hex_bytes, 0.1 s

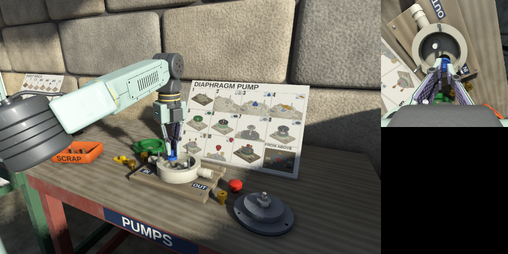R -63 280 610, -1 100 0, -82 -1 -58, 9. Base. Camera 372, 0 33 95, 100 1 0

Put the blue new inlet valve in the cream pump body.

8027FC82F800800800EEE800800800
